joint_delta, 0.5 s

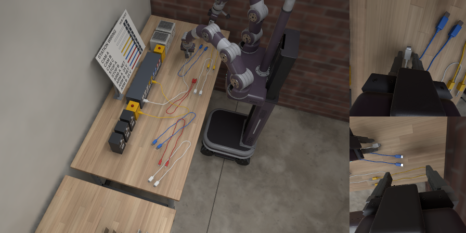R joints 27 1 11 128 12 29 -37, 350 -312 185, 22 0 -98, 0 -100 0, 94. L joints -35 48 18 73 31 32 -79, 460 -161 27, 1 -34 -94, -100 -3 0, 29. Torso joints 709. Base. Camera 128 1292 1551, 15 -50 -85, -96 -29 0

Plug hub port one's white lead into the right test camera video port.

R500501500500500500500500 L501516506489510490487500 B500500500
